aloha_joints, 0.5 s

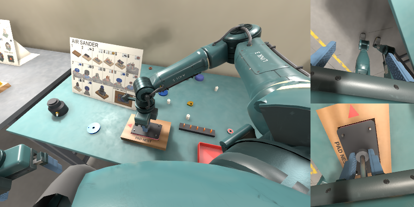R joints 91 43 -114 117 -100 68 -149, 374 -156 55, 0 2 -100, 71 -70 -1, 27. L joints 102 58 -107 135 -90 81 -104, 318 200 154, -1 0 -100, 0 -100 0, 110. Torso joints 464. Base. Head -30 48. Camera 98 -40 530, 58 -33 -74, -50 -87 0
[1.779, 1.014, -1.871, 2.352, -1.572, 1.410, -1.819, 1.00, 1.586, 0.743, -1.991, 2.047, -1.750, 1.187, -2.599, 0.25, 0.464, 0.000, 0.000, 0.000, -0.524, 0.838]

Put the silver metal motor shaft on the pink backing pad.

[1.779, 1.014, -1.871, 2.353, -1.572, 1.410, -1.819, 1.00, 1.607, 0.748, -1.978, 2.065, -1.731, 1.211, -2.594, 0.00, 0.464, 0.000, 0.000, 0.000, -0.523, 0.838]
